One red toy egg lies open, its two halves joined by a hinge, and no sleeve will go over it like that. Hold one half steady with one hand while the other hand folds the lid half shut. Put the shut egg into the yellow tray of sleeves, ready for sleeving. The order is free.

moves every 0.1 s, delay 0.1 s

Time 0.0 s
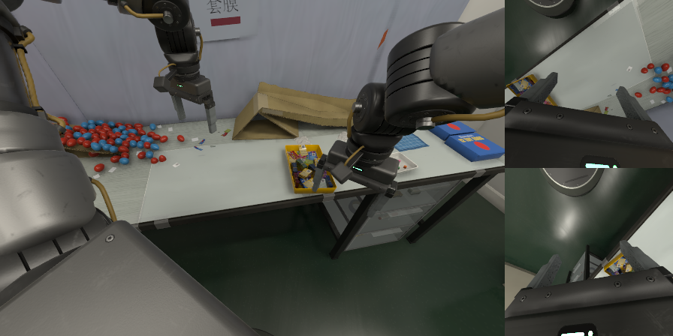C543 R556589319500600500418500557110e577486264 L468575375500600500418500557110e420492336

hold
L499499501
L496498505502497499500
L490495511504494498500
L482492519506489496500
L473489526508485494500
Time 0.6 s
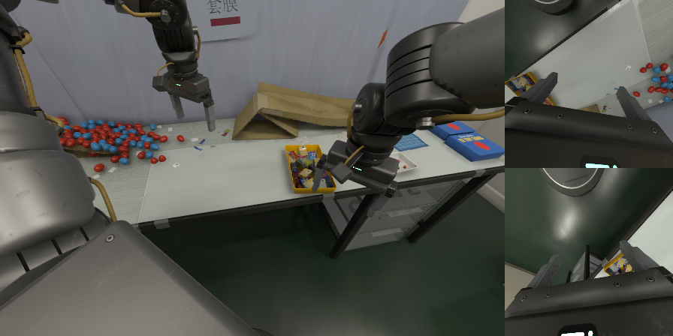C543 R556589319500600500417500557110e576486264 L466575377501600502416500554110e418493335

L464487533510480493500e469509487
L454487537512476492500e465512485
L444488540512472491500e461518483
L435492540513469489500e457526483
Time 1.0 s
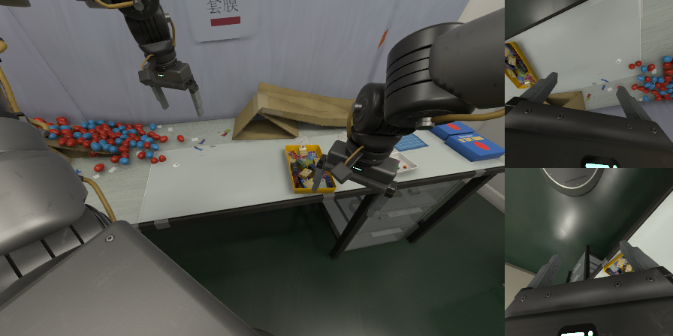C543 R556589319500600500417500556110e577486264 L454570388508599515405502532110e408496331

L428499538512467489500
L423508535510465489500
L421518532508464488500
L423529527507464488500
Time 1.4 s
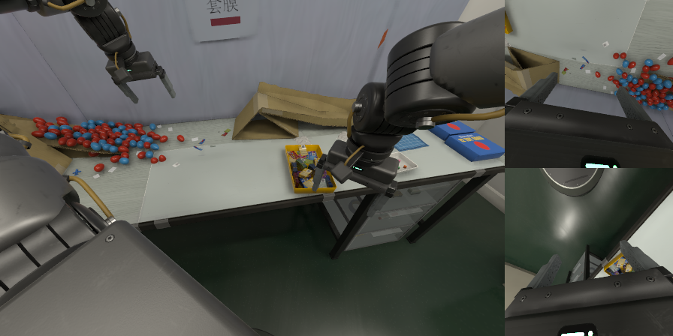C543 R556589319500600500417500556110e577486264 L428569403512593534401515492110e391508325

L429540523505464489500
L438549519502466490500
L450556516499468491500e489553506
L464560514498471492500e496553512
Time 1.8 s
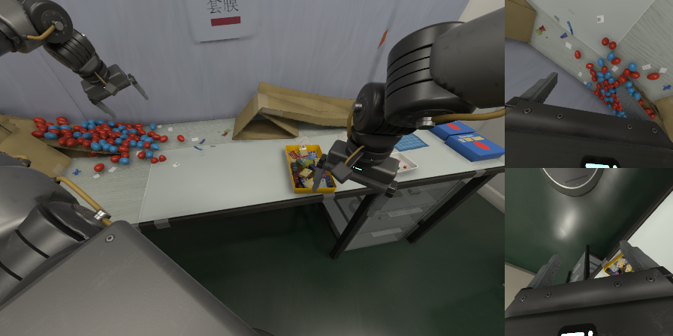C543 R556589319500600500417500556110e577486264 L401582412508589544419532451110e380528324

L477561513497474494500e503551517
L488559513496477496500
L498553512495480497500
Re501500500 L506547512495483498500e519535523
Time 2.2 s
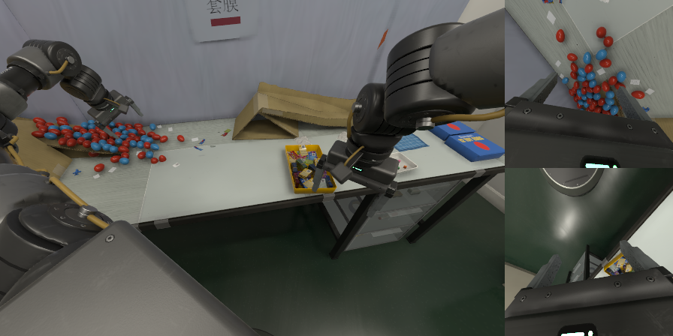C543 R556589319500600500417500556110e577486264 L390605417502591542444536426110e381547329

L511539512496486500500e520526522
L514530513497489501500e521518521
L515523510497491502500
L513517509498493501500
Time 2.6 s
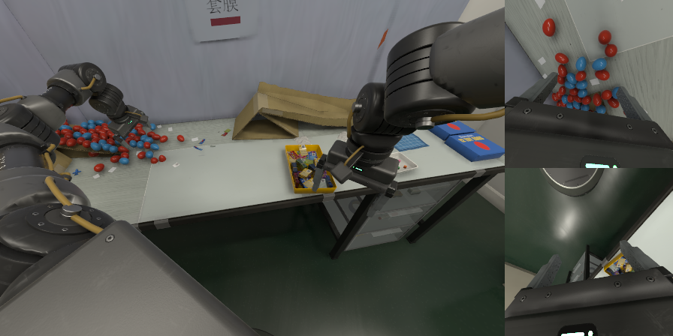C543 R556589319500600500417500557110e577486264 L393621422496593536460532414110e388558337

L511511507499495502500
L508507505499496501500
L505503503
hold
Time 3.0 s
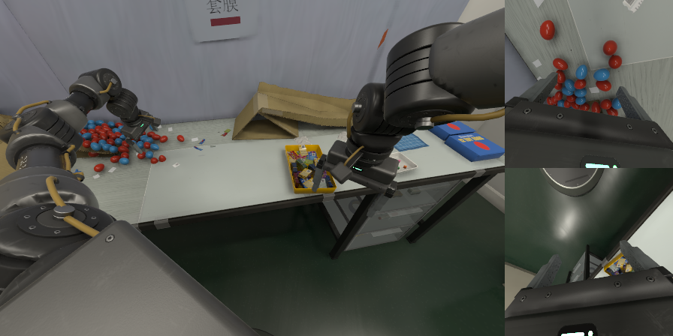C543 R556589319500600500417500556110e577486264 L397626425492594534466529411110e394563342

hold
hold
L500501497498499500460
L501503494495498499460
L502505491492496497460
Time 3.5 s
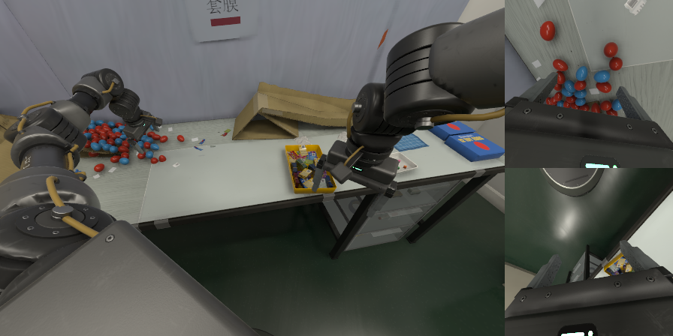C543 R556589319500600500417500556110e577486264 L398627425491594533467528410110e395563343

L503507489490495496463e516491515
L503507488489494496500e517484515
L503506487488494496500e521479517
L502506486487494496500e527479519
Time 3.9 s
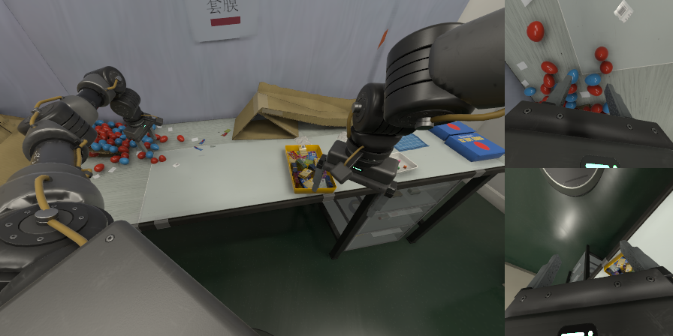C543 R556589319500600500417500556110e577486264 L399629421494598521473519405060e400561348

Re499499499 L501507486487494496500e533483521
L500506487489495497500e535490521
L500501491492495498500e535494519
L500502494495497499500e529501513
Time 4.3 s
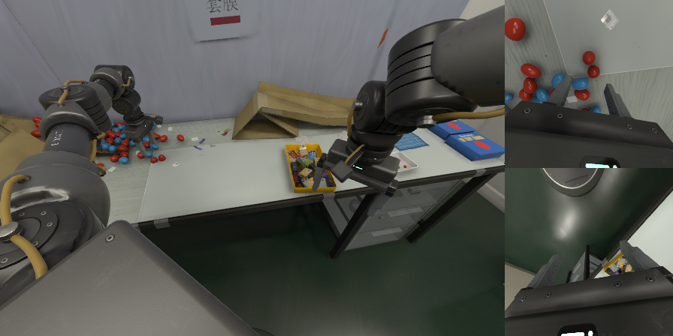C543 R556589319500600500417500556110e576486264 L399632417499600505481505402060e411554355

L500500497497499499500e520501509
Le513501505
L500500499499500500500
hold
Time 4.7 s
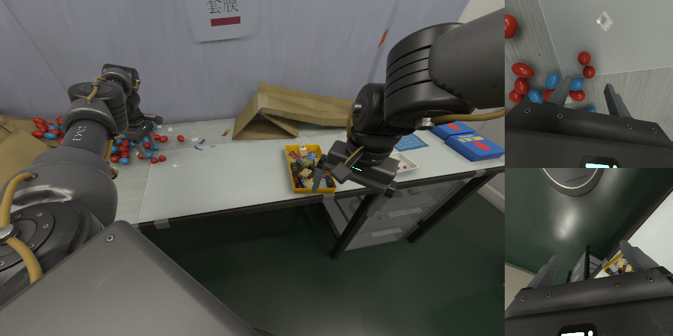C543 R556589319500600500417500556110e576486264 L399632415500600501484501401060e420555359

hold
hold
L500504499500500500493
L500509499
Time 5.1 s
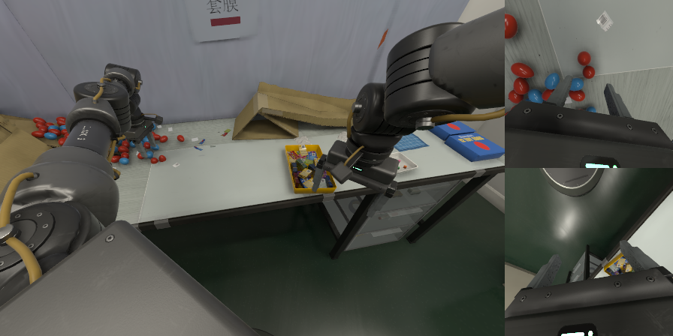C543 R556589319500600500417500556110e577486264 L399632415500600500484500401058e421555359

L500519499
L501526500500499500493
L501529500
L501525500500500500494
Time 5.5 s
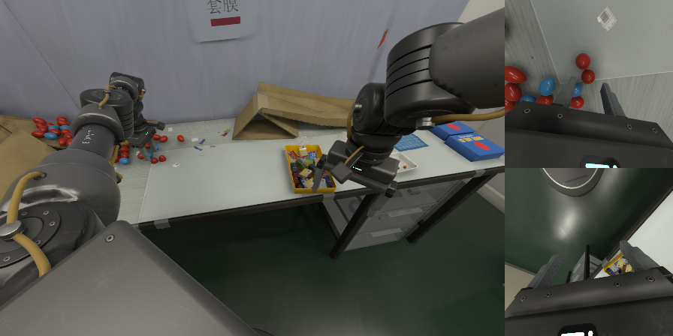C543 R556589319500600500417500556110e577486264 L400640415500600500485500401046e422559359

L500518500
L500511500500500500500
L500506500
hold
